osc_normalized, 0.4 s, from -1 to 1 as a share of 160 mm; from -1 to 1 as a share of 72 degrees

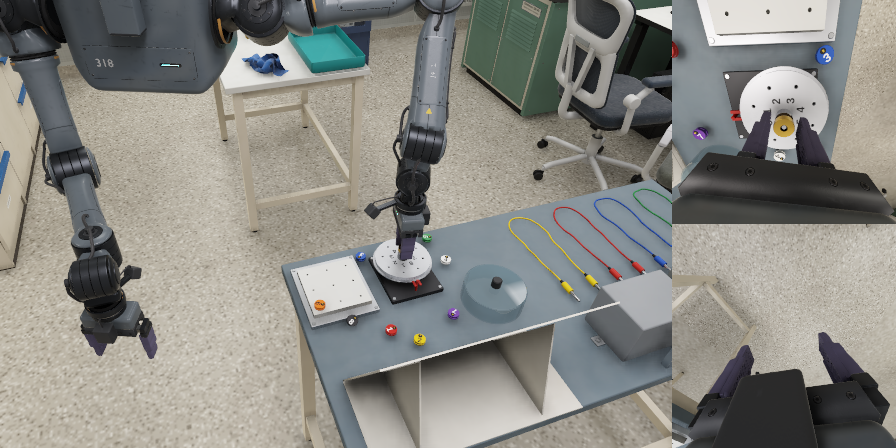R 463 -2 857, 0 0 -100, 0 -100 0, 94. L 173 562 897, 0 1 -100, -99 -17 0, 37. Base. Camera 1034 444 1717, -75 -4 -66, -6 100 1

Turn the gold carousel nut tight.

[0.000, 0.000, 0.000, 0.000, 0.000, 0.000, -1.00, -0.001, -0.002, -0.001, -0.006, -0.005, 0.481, 0.22, 0.000, 0.000, 0.000]
